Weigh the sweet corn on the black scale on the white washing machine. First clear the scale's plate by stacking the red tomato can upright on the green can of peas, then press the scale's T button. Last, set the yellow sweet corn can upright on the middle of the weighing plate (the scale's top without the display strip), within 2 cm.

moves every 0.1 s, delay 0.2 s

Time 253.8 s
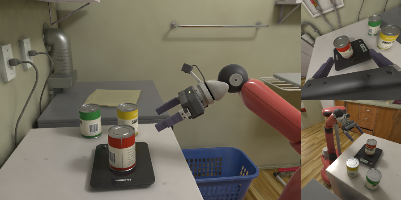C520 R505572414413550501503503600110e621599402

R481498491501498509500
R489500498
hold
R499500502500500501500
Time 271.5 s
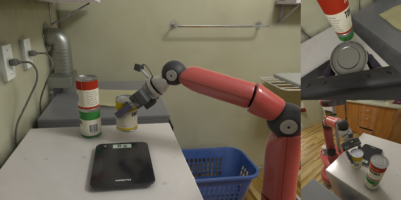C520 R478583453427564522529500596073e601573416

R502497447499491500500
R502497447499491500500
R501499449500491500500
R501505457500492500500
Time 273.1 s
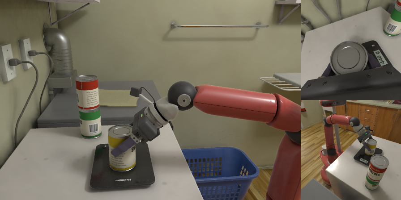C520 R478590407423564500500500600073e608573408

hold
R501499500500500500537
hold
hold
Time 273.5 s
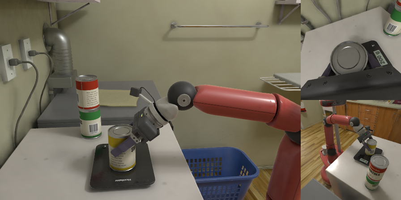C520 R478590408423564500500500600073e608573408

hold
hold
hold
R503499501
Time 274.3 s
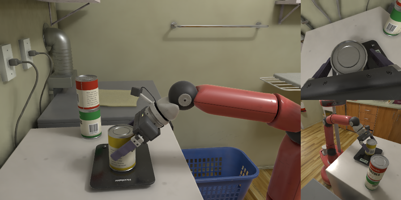C520 R479589407423564500500500600110e609573407

R535475500
R537474500
R534477501
R527482501
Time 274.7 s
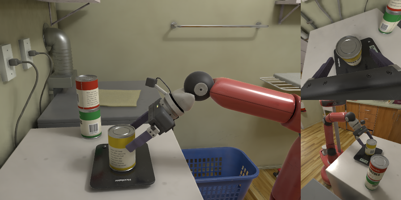C520 R491581407423564500500500600110e617575402

R518488501
R510493501
R504496501
hold
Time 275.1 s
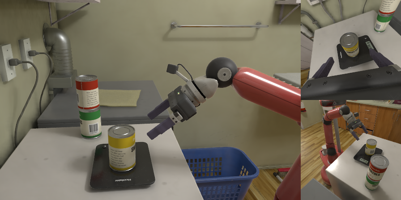C520 R503573407423564500500500600110e624576399

hold
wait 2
R500500501
R499501501
hold
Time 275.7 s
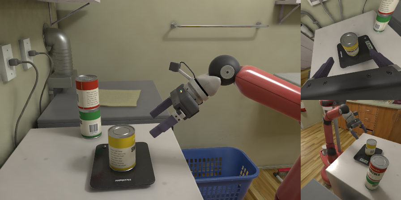C520 R504572407423564500500500600110e624576399

hold
hold
hold
hold
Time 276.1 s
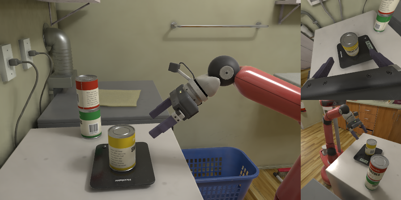C520 R503573407423564500500500600110e624576399

hold
hold
hold
hold
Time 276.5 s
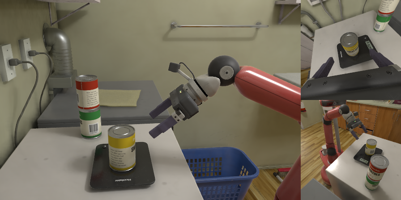C520 R503573407423564500500500600110e624576399

hold
hold
hold
hold
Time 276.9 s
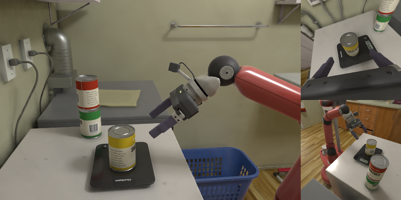C520 R503573407423564500500500600110e624576399

done
